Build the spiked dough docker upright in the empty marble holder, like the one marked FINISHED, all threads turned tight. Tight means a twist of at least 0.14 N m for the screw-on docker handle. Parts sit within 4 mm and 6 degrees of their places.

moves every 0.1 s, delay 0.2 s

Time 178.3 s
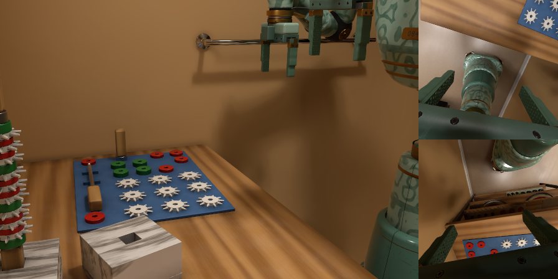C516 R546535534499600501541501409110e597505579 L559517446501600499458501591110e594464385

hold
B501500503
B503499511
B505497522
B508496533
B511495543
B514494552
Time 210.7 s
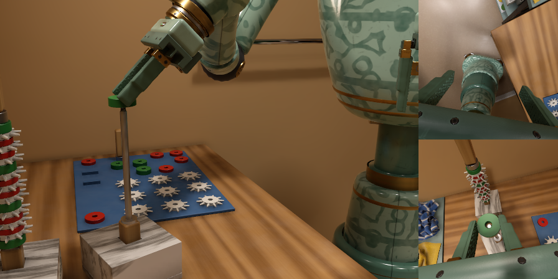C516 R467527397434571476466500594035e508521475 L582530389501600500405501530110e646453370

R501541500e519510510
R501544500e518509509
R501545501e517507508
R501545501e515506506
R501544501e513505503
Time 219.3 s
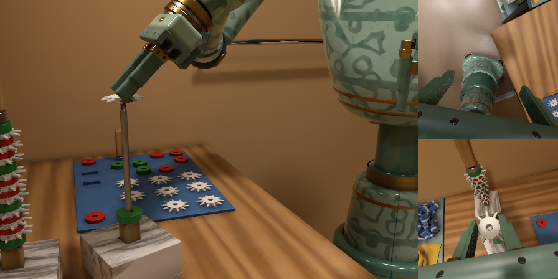C516 R466526397434571477467500594036e498515476 L582530389501600500405501530110e646453370

R500521500e509507507
R500530500e513510508
R500538501e518513509
R501543501e520513509
R501544501e519511507
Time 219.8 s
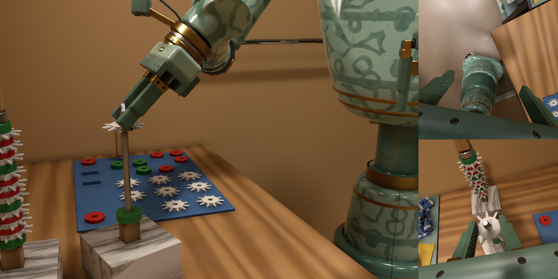C516 R466540397434571477467500594036e505519479 L582530389501600500405501530110e646453370

R501544501e517509505
R501542501
R501537500
R501527500
R501516501500500500521
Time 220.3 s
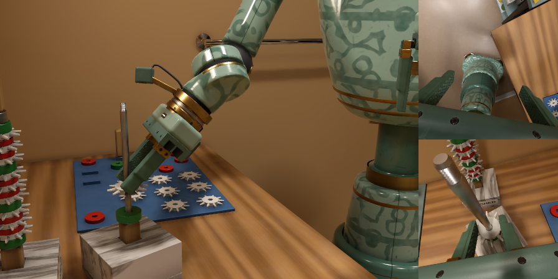C516 R466561397434571477467500594036e512524481 L582530389501600500405501530110e646453370

hold
R500501501
hold
hold
hold
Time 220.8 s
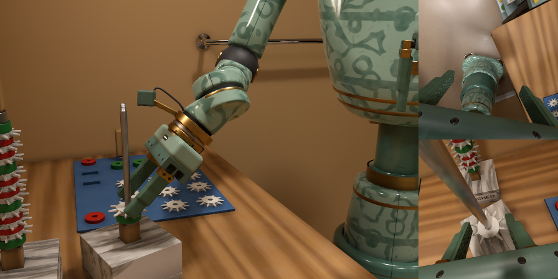C516 R466568397434571477467500594057e515525481 L582530389501600500405501530110e646453370

hold
R506498502
R512496505
R518494511
R520495519500500500492e503501521
R511498529
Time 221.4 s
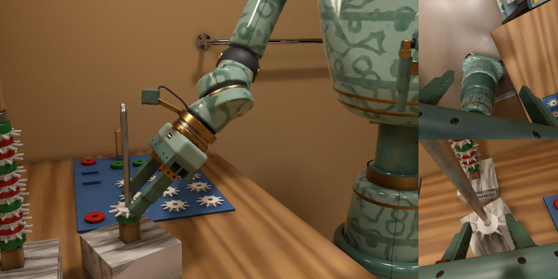C516 R469567398433571477467500594057e516525482 L582530389501600500405501530110e646453370

R498501538
R486504541500503500500
R477507540500505500500
R470511536500509500500
R465513532500512501500e494495510
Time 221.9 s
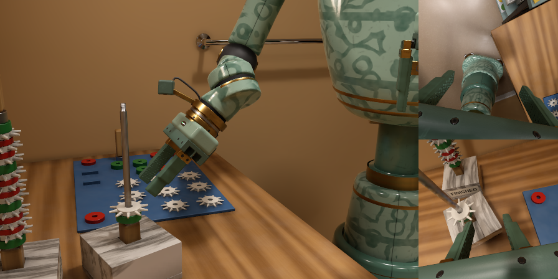C516 R472566414433571477468500595049e516524499 L582530389501600500405501530110e646453370

R465518531501513501500
R466521529501512500500
R465521526500510500500
R465518523500509501500
R473513517500507500500
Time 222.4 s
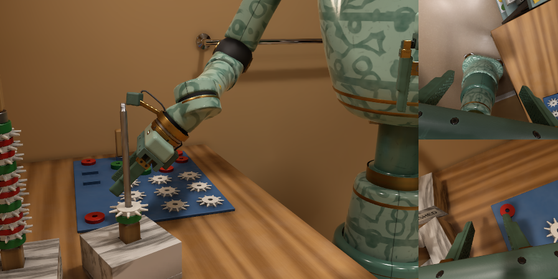C516 R453575432430571492488500599049e514522504 L582530389501600500405501530110e646453370

R482508510500504500500
R491503504
hold
hold
hold
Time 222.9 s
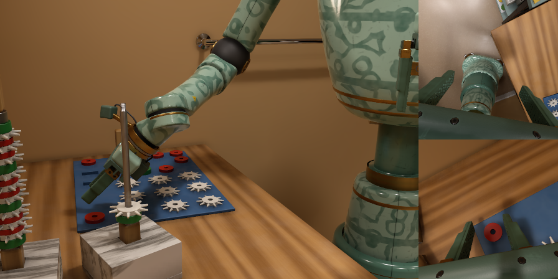C516 R441582440429571499499500600049e513522502 L582530389501600500405501530110e646453370

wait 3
R501499500
hold
hold
R500505501e498499499
R500510501
R500515501
R501520501
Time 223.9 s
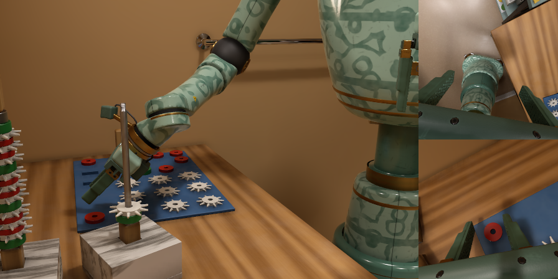C516 R441583440429570499498500600049e513522501 L582530389501600500405501530110e646453370

R501518500500501500500
R501515500
R500511500
R500507500
hold
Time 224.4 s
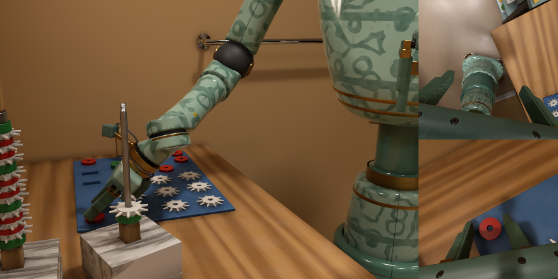C516 R441591440429571500500500600049e515524497 L582530389501600500405501530110e646453370

hold
R501500500500500500460
R500500500500500500460
R500500500500500500460
hold
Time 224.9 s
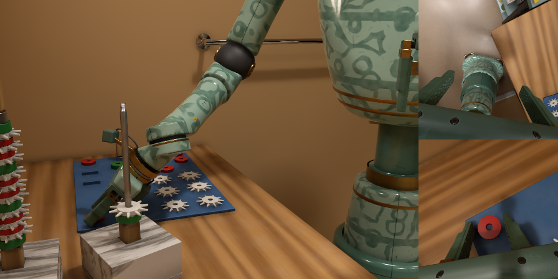C516 R441593440429571500499500600035e515524496 L582530389501600500405501530110e646453370

hold
hold
R501493500
R502485498500499500500
R503473494500498500500e493494513
R506462489500497500500e490492514
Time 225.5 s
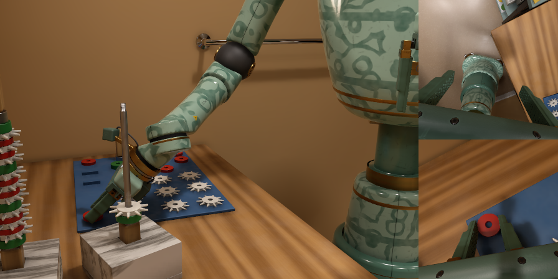C516 R441590440429571499499500600035e515524498 L582530389501600500405501530110e646453370

R509455485500495500500e489491513
R511452481500493500500e487490510
R512451479500493500500e485490506
R511450479500493500500e483490502
R511450479500493500500e481489499
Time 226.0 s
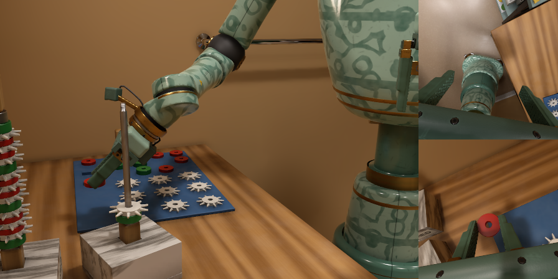C516 R446567431430571492489500599035e508519504 L582530389501600500405501530110e646453370

R512450478500493500500e479487495
R512450478500493500500e478486492
R512451479500493500500e477485489
R512451478500492500500e475483486
R513452477500493500500e475482482
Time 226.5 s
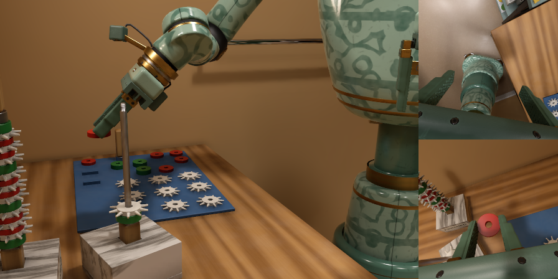C516 R452542421431570484477500597035e500513502 L582530389501600500405501530110e646453370

R515460474499494499500e479485475
R517472471500496499500
R520484468500498500500
R520494468
R516502475
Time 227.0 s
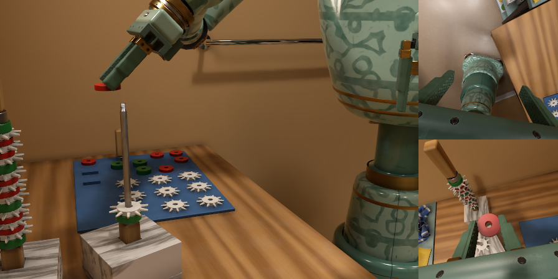C516 R462522405433571477467500594035e487505486 L582530389501600500405501530110e646453370

R511505484
R505505493
R501504498
hold
R501500500
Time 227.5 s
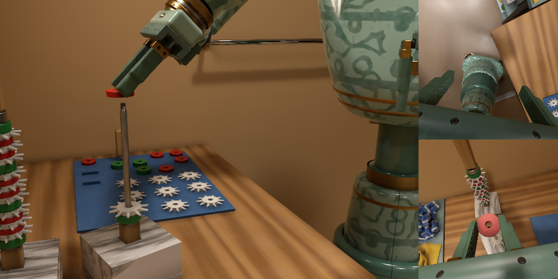C516 R466524397433571477467500594035e490507478 L582530389501600500405501530110e646453370

hold
hold
R501501501
R501502501
R502504500
R502506500
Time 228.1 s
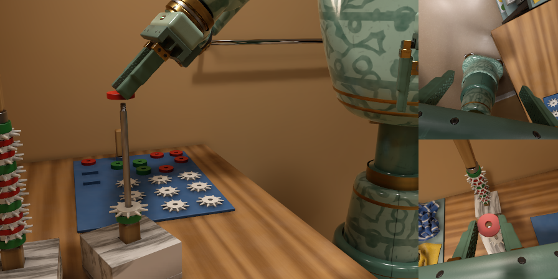C516 R467525397433571476467500594035e490508478 L582530389501600500405501530110e646453370

R501509501
R500512501
R500520500e508508506
R501529500e512511507
R501536501e516514508
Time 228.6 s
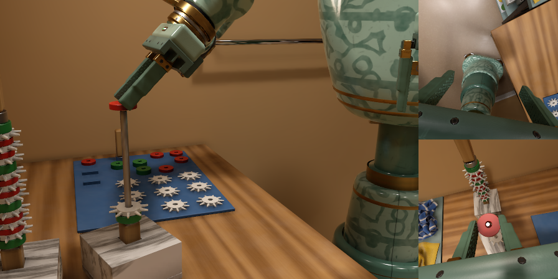C516 R467530397433571476467500594035e494511479 L582530389501600500405501530110e646453370

R501540501e518515508
R501542501e519514507
R501541500e518512505
R501540501e516511503
R501536501
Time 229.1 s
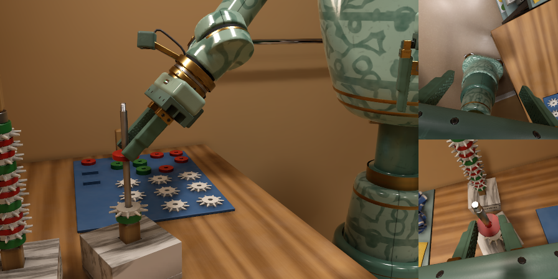C516 R467551397433571477467500594035e503519482 L582530389501600500405501530110e646453370

R501526501
R500514500500499500514
R500506500
hold
hold
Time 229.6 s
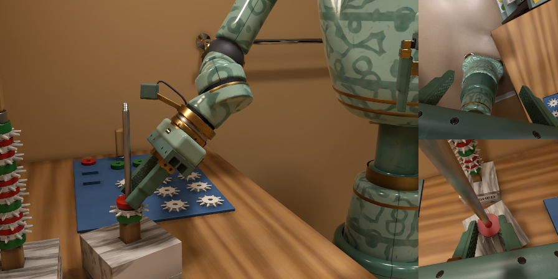C516 R467566397433570476466500594035e508522483 L582530389501600500405501530110e646453370

hold
hold
hold
hold
hold
